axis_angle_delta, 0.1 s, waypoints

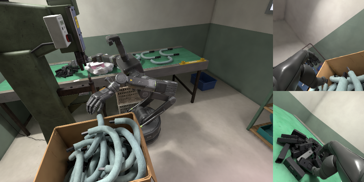R 668 -680 818, 19 -45 -87, 32 -82 48, 26, tips 15 18 124, 15 75 126, 6 43 75, -10 40 66, -21 39 60. L 446 519 1018, 52 24 -82, -74 -35 -57, 47, tips 15 -16 124, 21 -78 125, 4 -78 125, -12 -78 122, -27 -81 109. Base. Camera 390 1102 1494, -26 -78 -57, -93 36 -7

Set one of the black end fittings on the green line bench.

right position: 0.5 -1.7 -5.4; rotation: 0.93 0.26 0.27 4.5; gripper: 2.5; thumb: 0.0 0.0 0.0; index: 0.0 0.0 -0.1; middle: 0.0 0.0 -0.1; ring: 0.0 0.0 -0.1; little: 0.0 0.1 -0.1
left position: 0.0 0.0 0.0; rotation: -0.27 -0.88 -0.39 0.1; gripper: 4.6; thumb: 0.0 0.0 0.0; index: 0.0 0.0 0.0; middle: 0.0 0.0 0.0; ring: 0.0 0.0 0.0; little: 0.0 0.0 0.0
base: 0.0 0.0 0.0
